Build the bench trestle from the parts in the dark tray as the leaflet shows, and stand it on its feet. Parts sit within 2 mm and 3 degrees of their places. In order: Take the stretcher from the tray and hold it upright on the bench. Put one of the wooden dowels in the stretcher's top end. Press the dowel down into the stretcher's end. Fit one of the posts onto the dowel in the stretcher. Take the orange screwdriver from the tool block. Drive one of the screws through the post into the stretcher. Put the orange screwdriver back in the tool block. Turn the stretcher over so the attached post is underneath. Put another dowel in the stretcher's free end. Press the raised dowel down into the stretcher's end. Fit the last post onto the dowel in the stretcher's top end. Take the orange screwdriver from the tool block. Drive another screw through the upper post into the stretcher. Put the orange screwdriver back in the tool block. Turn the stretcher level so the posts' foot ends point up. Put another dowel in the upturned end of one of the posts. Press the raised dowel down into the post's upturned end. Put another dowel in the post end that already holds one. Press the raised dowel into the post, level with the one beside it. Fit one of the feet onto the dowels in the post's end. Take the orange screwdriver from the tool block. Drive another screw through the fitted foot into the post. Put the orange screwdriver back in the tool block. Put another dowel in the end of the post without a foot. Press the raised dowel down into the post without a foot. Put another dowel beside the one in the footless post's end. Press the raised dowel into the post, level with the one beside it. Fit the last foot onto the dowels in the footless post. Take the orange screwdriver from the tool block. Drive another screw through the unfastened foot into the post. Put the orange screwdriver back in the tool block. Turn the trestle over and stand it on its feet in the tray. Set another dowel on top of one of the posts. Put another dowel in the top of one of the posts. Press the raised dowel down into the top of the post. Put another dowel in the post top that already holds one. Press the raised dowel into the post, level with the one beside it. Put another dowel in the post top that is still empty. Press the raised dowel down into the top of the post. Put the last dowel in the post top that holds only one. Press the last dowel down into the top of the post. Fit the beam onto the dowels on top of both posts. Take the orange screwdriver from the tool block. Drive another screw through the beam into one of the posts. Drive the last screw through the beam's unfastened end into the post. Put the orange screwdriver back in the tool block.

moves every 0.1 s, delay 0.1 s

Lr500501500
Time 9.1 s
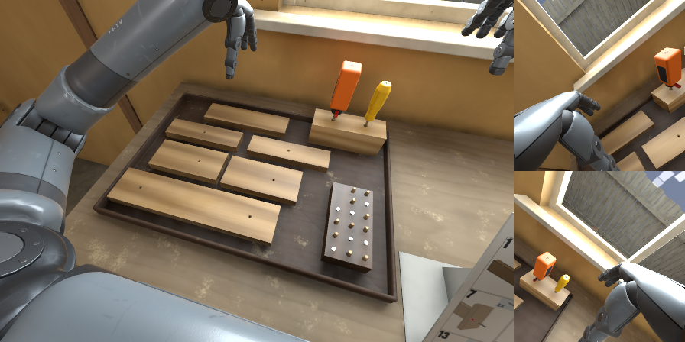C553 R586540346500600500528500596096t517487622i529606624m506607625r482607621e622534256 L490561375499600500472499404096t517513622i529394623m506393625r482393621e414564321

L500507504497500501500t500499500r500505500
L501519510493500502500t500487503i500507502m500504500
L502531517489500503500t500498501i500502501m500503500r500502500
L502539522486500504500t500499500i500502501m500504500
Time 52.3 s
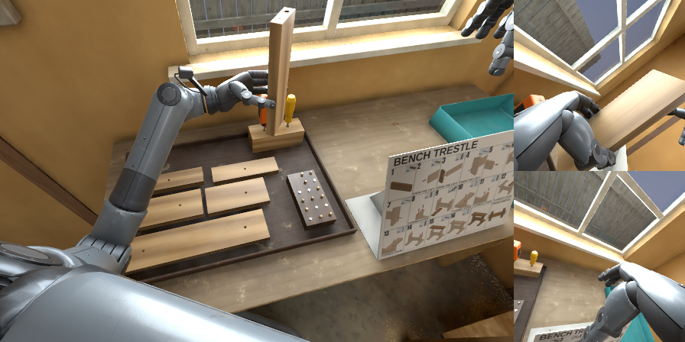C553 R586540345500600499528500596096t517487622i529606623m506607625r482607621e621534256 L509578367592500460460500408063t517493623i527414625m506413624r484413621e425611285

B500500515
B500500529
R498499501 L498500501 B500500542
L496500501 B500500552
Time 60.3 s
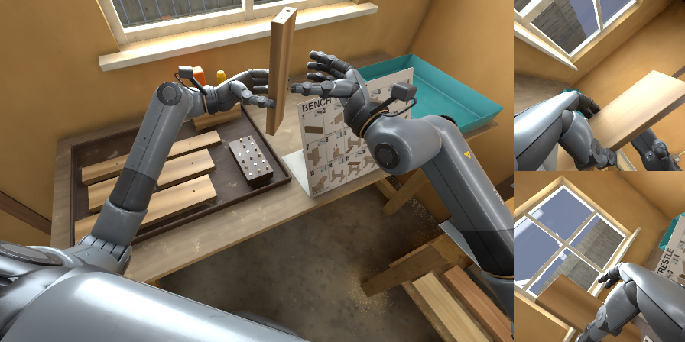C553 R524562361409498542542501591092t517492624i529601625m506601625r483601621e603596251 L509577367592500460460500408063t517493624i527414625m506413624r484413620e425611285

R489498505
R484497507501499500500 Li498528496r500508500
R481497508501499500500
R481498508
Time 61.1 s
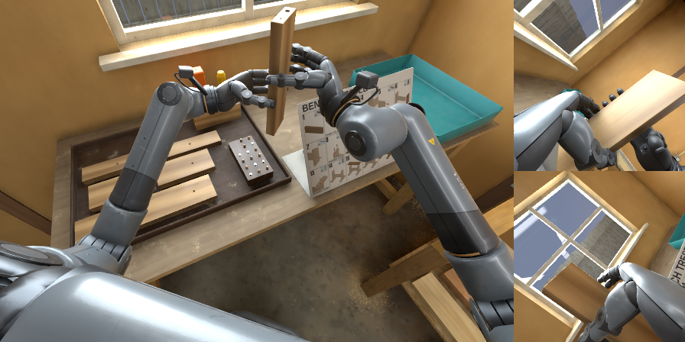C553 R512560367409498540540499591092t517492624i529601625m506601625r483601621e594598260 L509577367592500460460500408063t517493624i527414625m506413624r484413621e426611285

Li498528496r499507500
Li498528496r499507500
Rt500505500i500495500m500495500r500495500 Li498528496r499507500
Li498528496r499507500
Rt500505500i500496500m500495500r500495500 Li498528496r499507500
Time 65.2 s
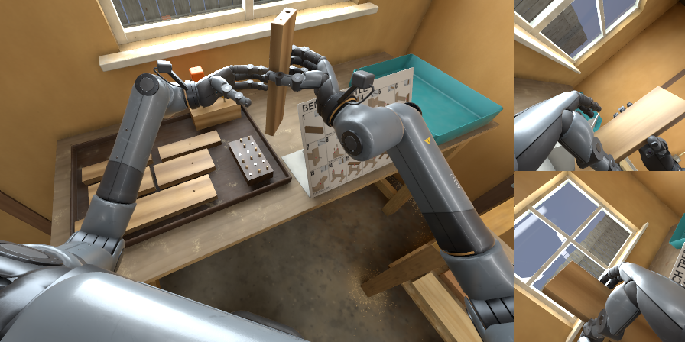C553 R511561367409499541541499591063t516507624i527587625m506587625r484588621e593599261 L497577373592500460460500408094t517509623i529398625m506398625r482398621e423609287

L497499501
hold
hold
hold
R501511495500501500500 L497505500502500506500
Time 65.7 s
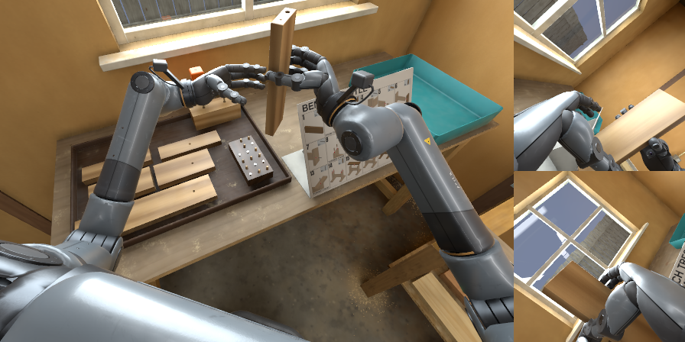C553 R511561367409498541541499591063t516507624i527587625m506587625r484588621e593599261 L495577373592500460460500408094t517509623i529398625m506398625r482398621e422609287

R502524490500503500500 L493510500505500512500
R502534486500504500500 L490514500507500517500
R502539483500505500500 L489517500508500520500
R501542482500505500500e478526460 L489519500509500521500
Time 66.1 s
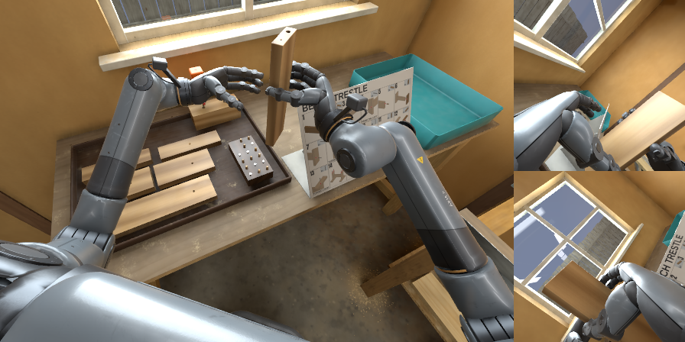C553 R511570363410499544544499590063t517507624i527587625m506587625r484588621e591604253 L493582374590516461460499408094t517509623i529398625m506398625r482398621e417606288

R502543483499506500500e470526458 L491519500510499521500
R502543483499506500500e468522457 L492520501510499521500
R502543482500505500500e471516459 L494520501509500521500
R503542483500505500500e478510464 L496521502509500521500
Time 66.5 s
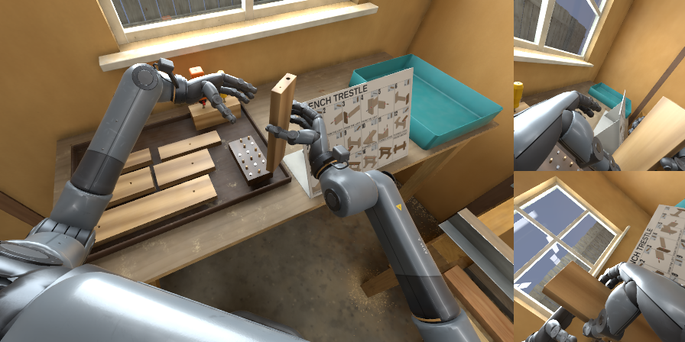C553 R512586357414499551551500586063t517507624i527587625m506587625r484588621e579615235 L489590374582545465461500408094t517509623i529398625m506398625r482398621e410601289

R503543483500506500500e485506468 L499521504509500521500
R502543483500506500500e490502473 L501521505509499521500
R502542484499505500500 L503521505509499521500
R502533487499504500500 L505521505509500521500
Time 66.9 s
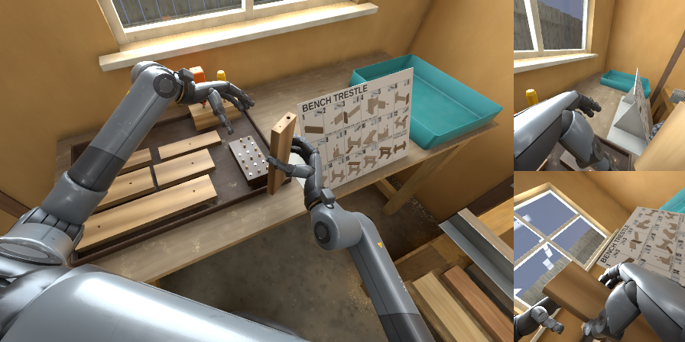C553 R514607349419499559559499581063t517507624i527587625m506587625r484588621e572618221 L487602376561575474461499408094t517509623i529398625m506398625r482398621e407597292

R502523491500503500500 L507522506509500522500
R501513496 L508522506509500522500
R500509499 L510521507509500521500
R500506500 L511521507509500521500
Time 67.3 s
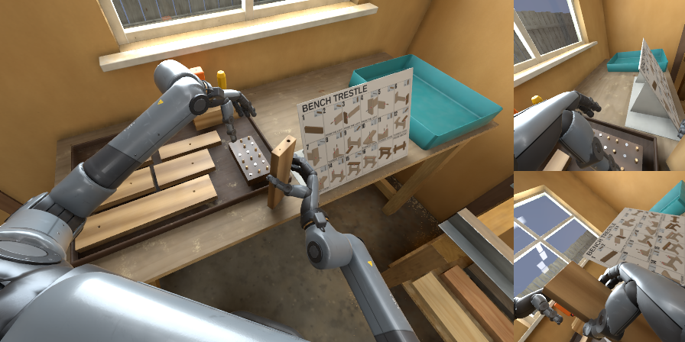C553 R515618345422499562562499578063t517507624i527587625m506587625r484588621e572618217 L488613379533593485461499408094t517509623i529398625m506398625r482398621e408593297

R500505500 L512521507509499520500
R500504499 L509517505508499516500
R500504499 L506511503505500511500
R500505499499500500500 L503505501503501506500
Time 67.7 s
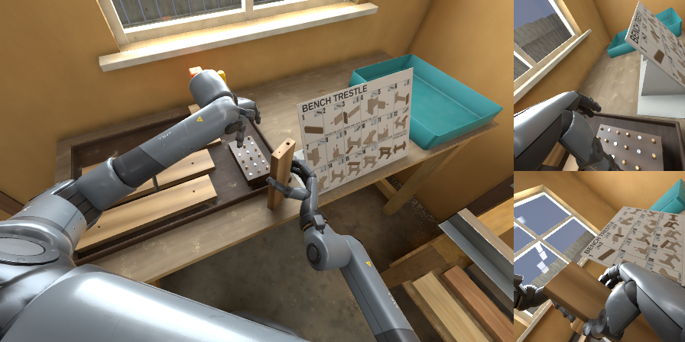C553 R514621345422499562562499578063t517507624i527587625m506587625r484587621e573618217 L491621383505600497463500407094t517509623i529398625m506398625r482398621e413593303

R500506500 L501502501501500502500
hold
L500500500
hold
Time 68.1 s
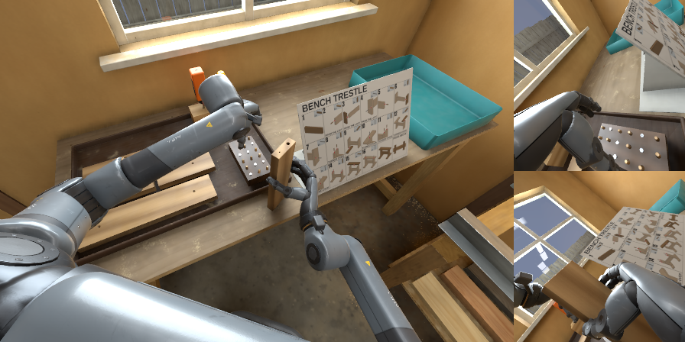C553 R515621346422498562562499578063t518507624i527587625m506587624r484587621e573618218 L492623383500600500462500407094t517509623i529398625m506398625r482398621e415593305

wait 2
Lm500501500
Lt500501500i500499500m500514499r501508501
Lt500502500i500497500m500542485r503535494
Lt500503499i500497499m500553462r504555473
Lt500503499m500539455r503549449
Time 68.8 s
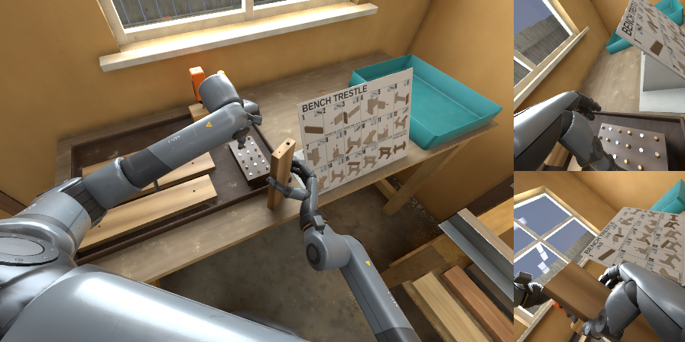C553 R515621346422498562562499578063t518507624i527587625m506587624r484587621e573618218 L492623383500600500462500407091t517510623i529397625m506407624r483404622e415593305

Lm500516468
Lm500504486
Lm500501495r500501493
Lr500499495
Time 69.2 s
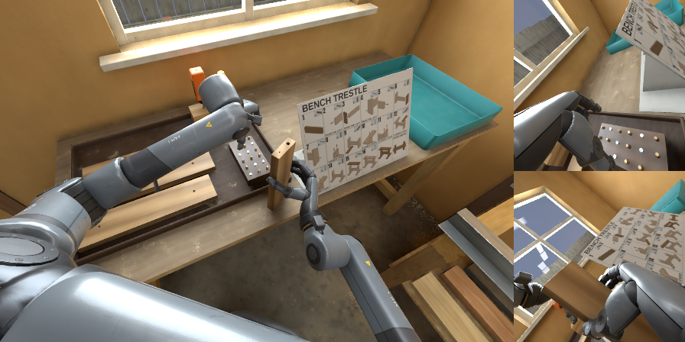C553 R515621346422498562562499578063t518507624i527587625m506587624r484587621e573618218 L492623383500600500462500407069t516513622i529399625m506456577r487460572e415593305

L500501502t501495502i500503500
L499504504t500489502i499509500
L498506505t500489502i499510500
Rt503549487i498472496r500493499 L497508506t500489500i499507498
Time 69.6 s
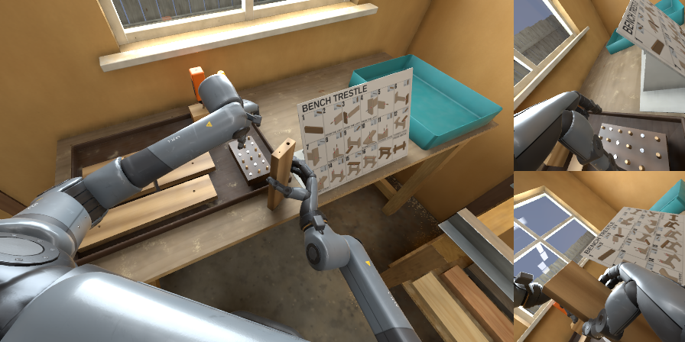C553 R515621346422498562562499578063t518507624i527587625m506587624r484587621e573618218 L492623384500600500462500407062t517509623i528404626m506456575r487459567e415593305

L497509507t500493500i499507492
L497509507i499510486
L497508508t500497495i500510485
L497508508500499500500t500492490i499510491
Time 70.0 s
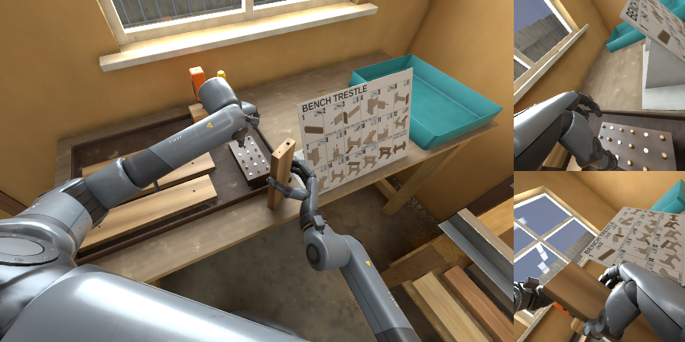C553 R515621346422498562562499578063t517507624i527587625m506587624r484587621e573618218 L491627386500600500462500407044t517497624i527417618m506456575r487459567e416593305

L497508507t500488485i499510497
L497508507t500490487i499511499
L497508507t500491493i499505500
L497509507t500491498i499505500
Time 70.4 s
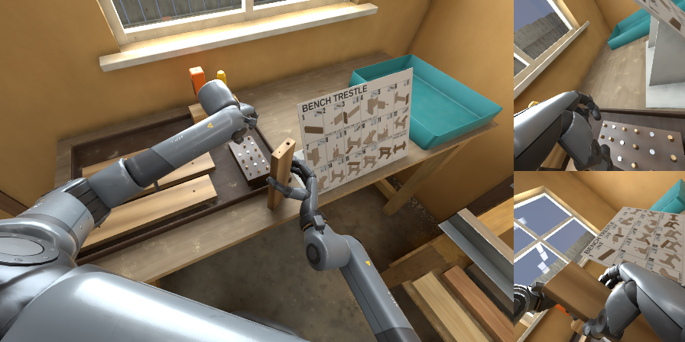C553 R515621346422498562562499578063t517507624i527587625m506587624r484587621e573618218 L489630389500600499463499407027t517486612i526429609m506456575r487459567e416593305

L498509508t500488499i500504500
L497508508501499500500t500492500i500502500
L497508507t501497498i500507497m500500499r500500499
L497509507t500504500i500501500m500500501r500501500
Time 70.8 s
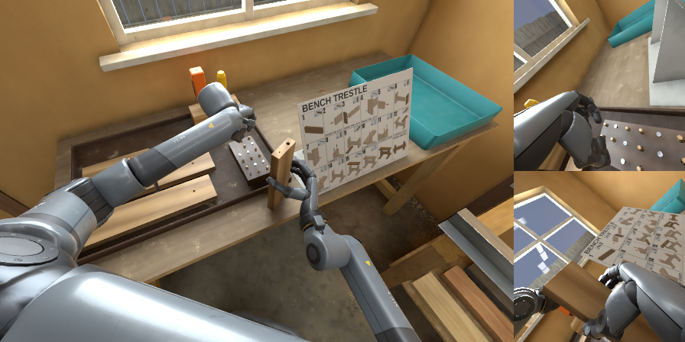C553 R515621346422498562562499578063t517507624i527587625m506587624r484587621e573618218 L488634393500600500463500407010t517473608i526436609m506456575r487459567e417594305

L497509507t500499500m500500501
L497509507r500500501
L497509507500499500500t500496500
L497508507t501493497i500507496m500500498r500499499
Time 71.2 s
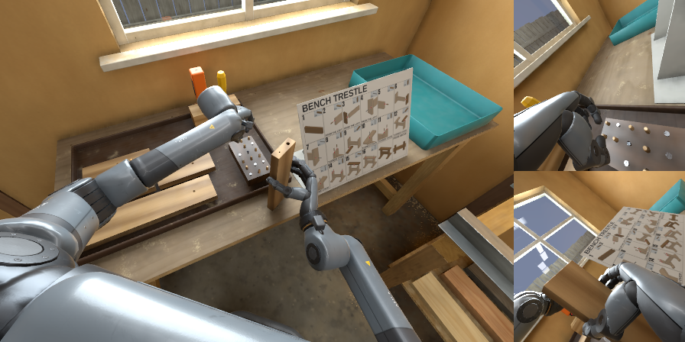C553 R515621346422498562562499578063t517507624i527587625m506587624r484587621e573618218 L487637395500600500464500407010t517474608i525437609m506456575r487460567e418594306

L497509507t500499500i500499500m500500499r500500499
L497509507i500498501
L497509508r500500501
L497508508
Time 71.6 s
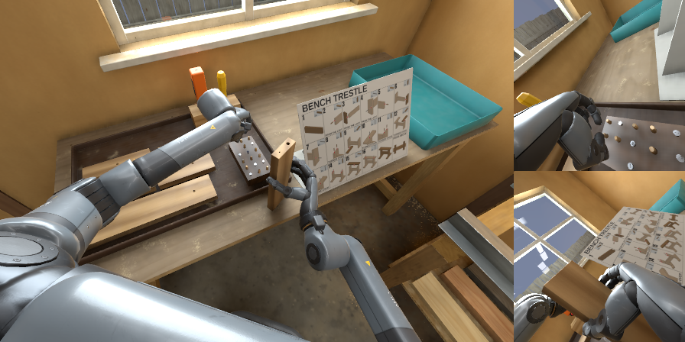C553 R515621346422498562562499578063t517507624i527587625m506587624r484587621e573618218 L485642398500600500465500407006t518469607i525438608m506456574r487460566e420595306

L497507506500499500500
L498505504
L499503503
Rt502548487i498472496r500492500
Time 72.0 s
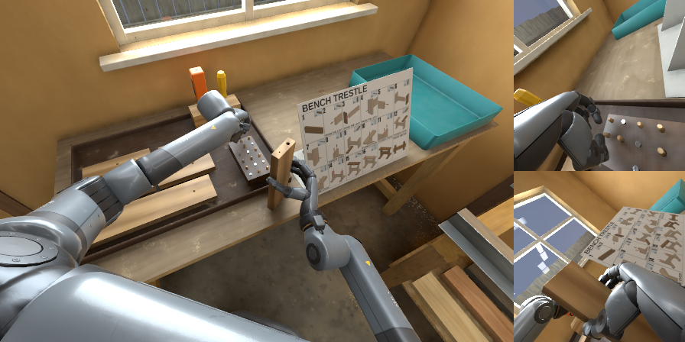C553 R515621346422498562562499578063t517507624i527587625m506587624r484587621e573618218 L484644401500600500465500406007t517470607i525437609m506456574r487459567e421595307

L500501501
hold
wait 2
L499504500
L498508501500499500500
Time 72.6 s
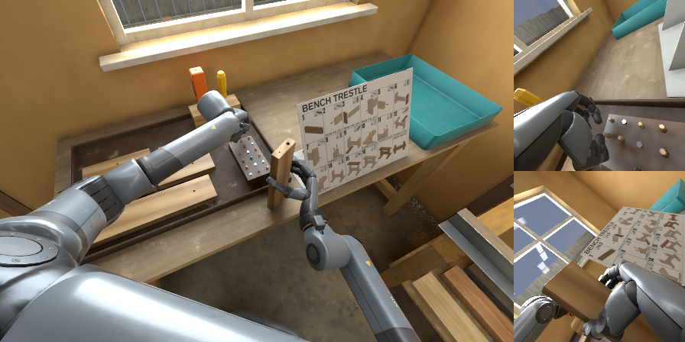C553 R515621346422498562562499578063t517507624i527587625m506587624r484587621e573618218 L484645401500600500465500406007t517471607i525437609m506456574r487459567e421595307

L499510501
L500509501
L500510500
R500506499 L500510500
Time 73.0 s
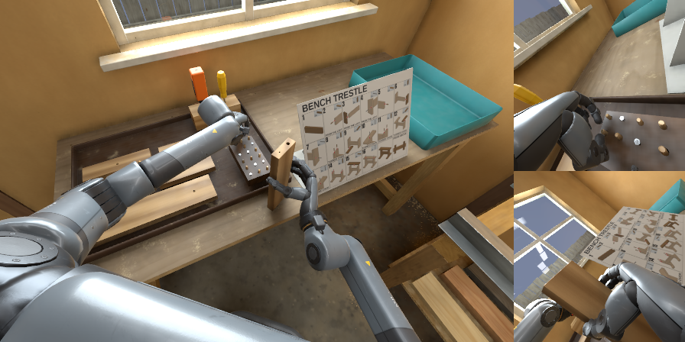C553 R515621346422498562562499578063t517507624i527587625m506587624r484587621e573618218 L483649402500600500466500406007t517471607i525437609m506456574r487459567e422596306

L500509500
L500507501
hold
hold
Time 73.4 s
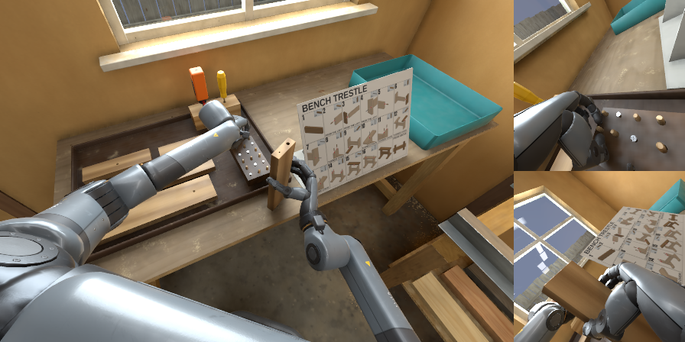C553 R515621346422498562562499578063t517507624i527587625m506587624r484587621e573618218 L483652402500600500466500406007t517470607i525437609m506456574r487459567e423597306

Lt500497500i500503500
Lt500494500i500505500
Lt500495500i500505500
Li500505500
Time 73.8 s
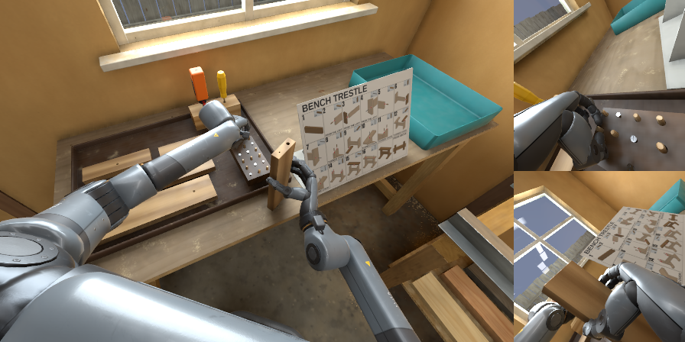C553 R515621346422498562562499578063t517507624i527587625m506587624r484587621e573618218 L483652402500600500466500406004t517468607i525439609m506456574r487459567e423597306

Lt500498500i500505500
Li500505500
Lt500502500i500501500
L500501500t500499499i500502498m500500499r500500499
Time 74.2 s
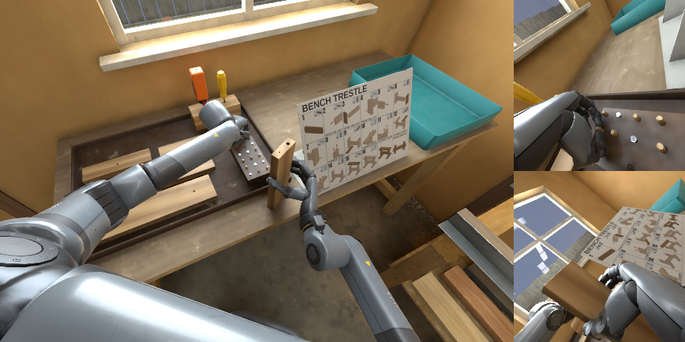C553 R515621346422498562562499578063t517507624i527587625m506587624r484587621e573618218 L483652402500600500466500406000t517465608i525445610m506456574r487459567e423597306

Lt501496498i500504497m500500497r500500497
Lt501494497
Lm500500497r500500497
Lt501495498i500505498m500500497r500500497
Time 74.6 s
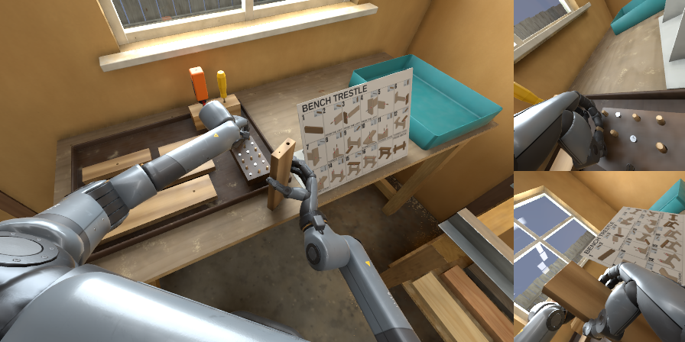C553 R515621345422498562562499578063t517507624i527587625m506587624r484587621e573618218 L483652401500600500466500406000t517464607i525445608m506456572r487459564e423597306

Lm500500497r500500497
Lm500500497r500500497
Lt501495498i500506497m500500497r500500497
hold
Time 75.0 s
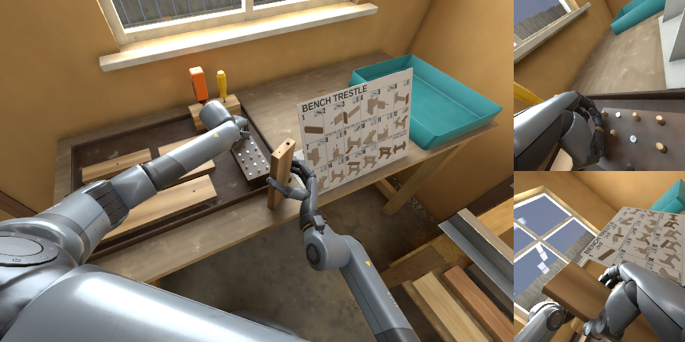C553 R514621345422498562562499578063t517507624i527587625m506587624r484587621e573618218 L483652401500600500466500406000t517464607i525446609m506456568r487459561e423597306

Lm500500497r500499497
hold
hold
L500499500m500499498r500499499
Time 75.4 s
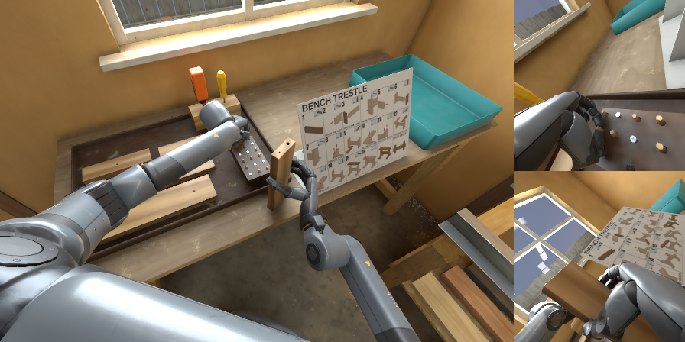C553 R514621345422498562562499578063t517507624i527587625m506587624r484587621e573618218 L483652401500600500466500406000t517464607i525446609m506456565r487458557e423597306

L500496500
L500492500
L500489500
L500487500
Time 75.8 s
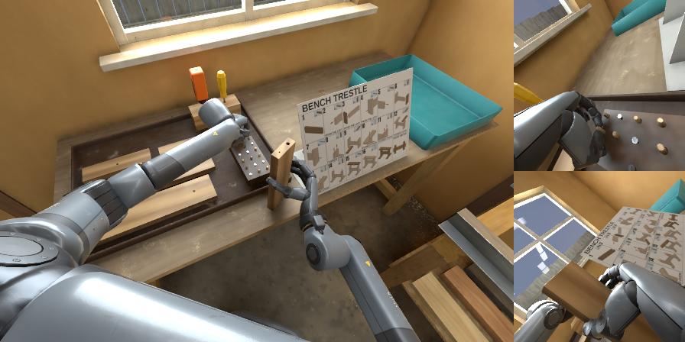C553 R514621345422498562562499578063t517507624i527587625m506587624r484587621e573618218 L483650401500600500466500406000t517464607i525446609m506455563r486458557e423596306

L500484501
L499481501
L500480501
L503478495499502500500
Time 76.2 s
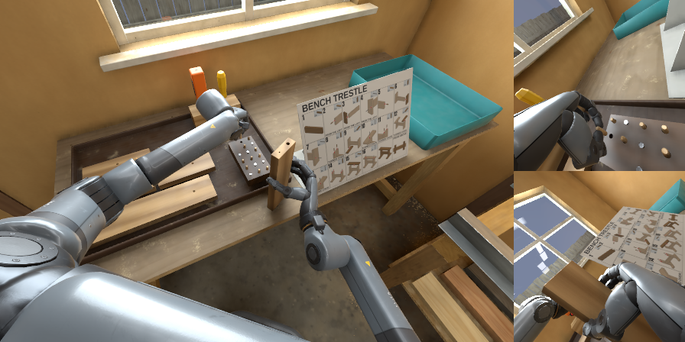C553 R514621345422498562562499578063t517507624i527587625m506587624r484587621e573618218 L483643401500600500466500406000t517464607i525446609m506455563r486458557e421595307

L508474487500504500500
L513468480501505500500e487493499
L517461474501507499500
L518456472500508499500
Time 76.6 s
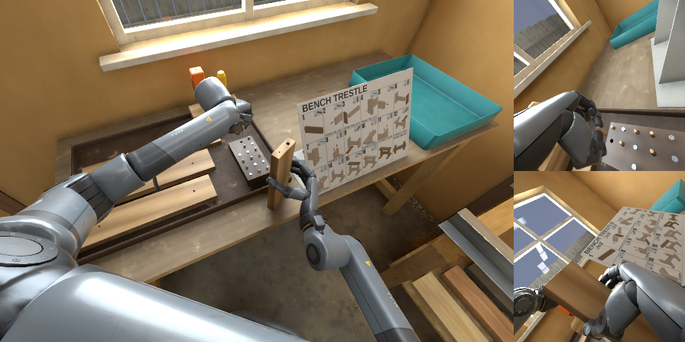C553 R515620346422498562562499578063t517507624i527587625m506587624r484587621e573618218 L487630395500600501461501408000t517464607i525446609m506455563r486458557e417592307

L518455471500509500500
L519455471501509500500
L518454472501509499500
L518454472500509499500
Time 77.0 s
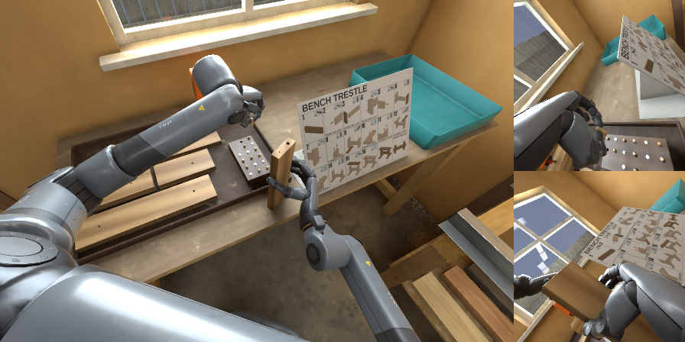C553 R515620346422498562562499578063t517507624i527587625m506587624r484587621e573618218 L495610382501600503449504414000t517464607i525446609m506455563r486458557e413589308

L518454472500508500500
L521458469501509500500
L524464465501510499500
L526479461500510499500
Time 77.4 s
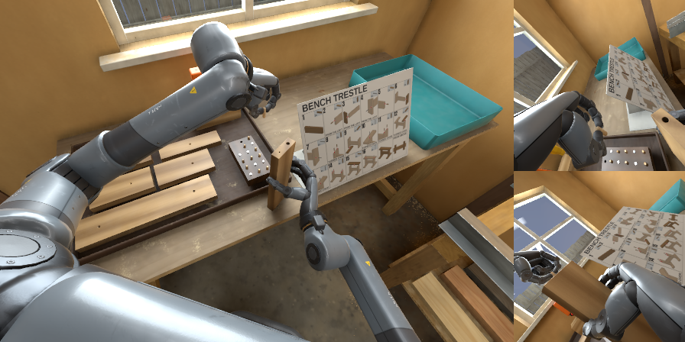C553 R515620345422498562562499578063t517507624i527587625m506587624r484587621e573618218 L502594371502600505440505420000t517464607i525446609m506455563r486458557e414584311

L528496457500509500500
L524507462501508500500
L517509474501505499500
L510507486500503499500
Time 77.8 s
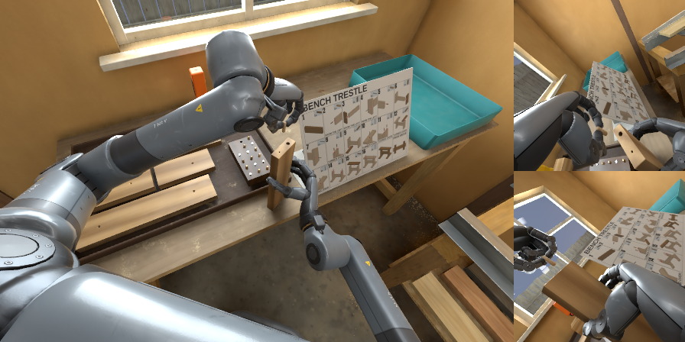C553 R514620346422498562562499578063t517507624i527587625m506587624r484587621e573618218 L514590353504600506429507430000t517464607i525446609m506455563r486458557e418586313

L505504493
L502502498499501500500
hold
hold
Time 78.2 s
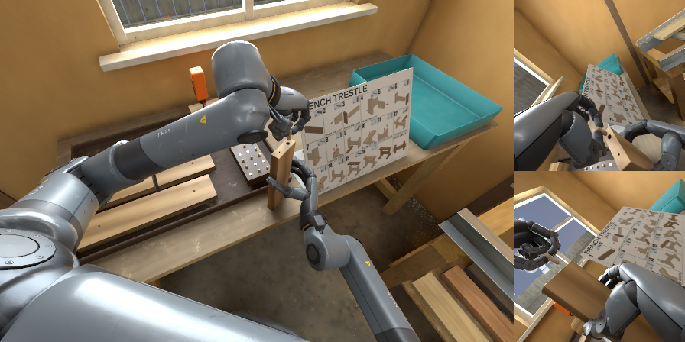C553 R515620345422498562562499578063t517507624i527587625m506587624r484587621e573618218 L516591350505600506428507431000t517464607i525446609m506455563r486458557e419587312

hold
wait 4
L500504502498500501500
L501507503497500502500
L501506502498500502500
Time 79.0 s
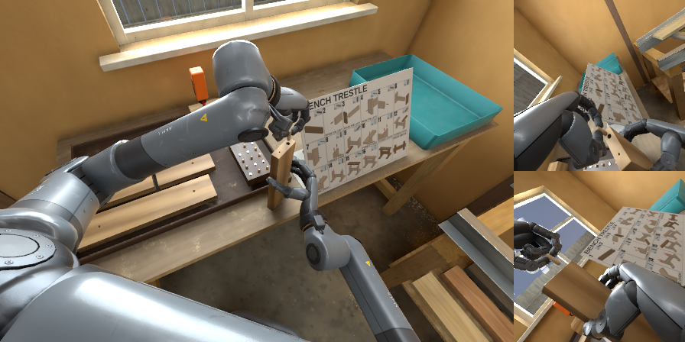C553 R515620346422498562562499578063t517507624i527587625m506587624r484587621e573618218 L516592350504600504427505431000t517464607i525446609m506455563r486458557e419587312

L500505501
L500504501
L500504501
L500504501
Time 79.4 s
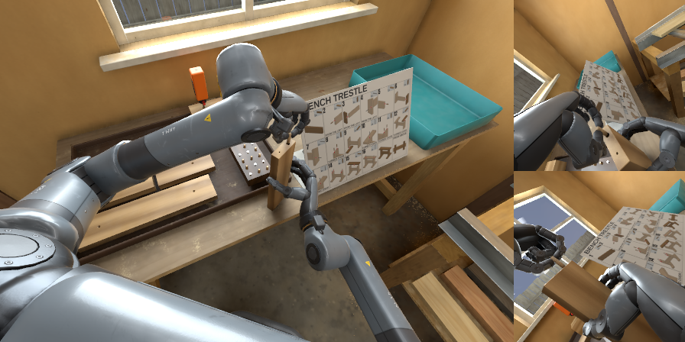C553 R514620345422498562562499578063t517507624i527587625m506587624r484587621e573618218 L516594350502600503427503431000t517464607i525446609m506455563r486458557e420587313

L500504500
L500504500
L500504500
L500504501
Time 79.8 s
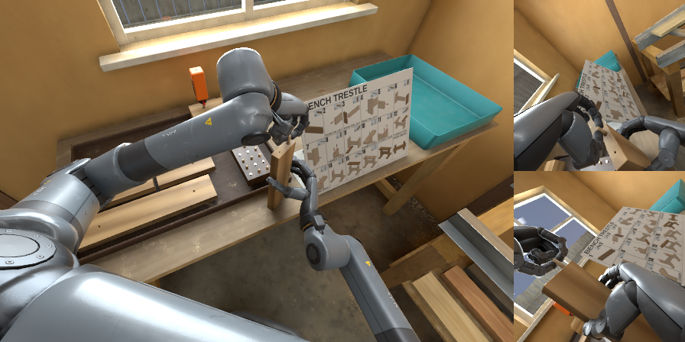C553 R515620346422498562562499578063t517507624i527587625m506587624r484587621e573618218 L516596350502600503427504431000t517464607i525446608m506455563r486458557e419588312

L500504501
Lt503495499
L500503501
Ri499472496r500492500
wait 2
Ri499472496r499492500 L500500501
Ri499472496r499492500
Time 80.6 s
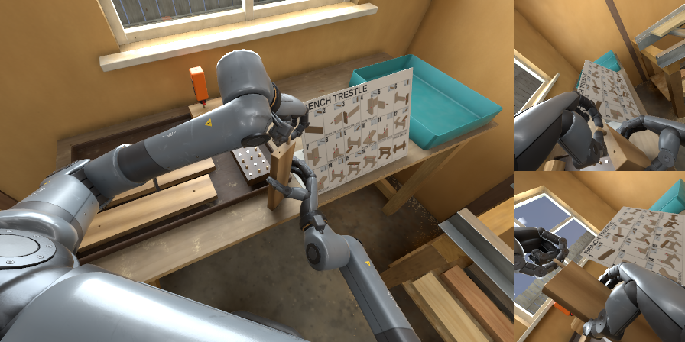C553 R515620346422498562562499578063t517507624i527587625m506587624r484587621e573618218 L516596350503600503427504431000t517465607i525446608m506455563r486458557e419588312

Ri499472496r499493500
Ri499472496r499493500
Ri499472496r499493500
Ri499472496r499493500
Ri499472496r499493500
Ri499472496r499493500
Ri499472496r499493500 Lt501496498i500504498
Ri499472496r499493500 Lt500499500i500501500
Ri499472496r499493500 Lt500501500i500499500
Ri499472496r499493500 Lt500502500i500498500
Ri499472496r499493500 Lt500502500i500498500
Ri499472496r499493500 Lt500503500i500497500
Ri499472496r499493500 Lt501506500i501493500m500501502r500501502
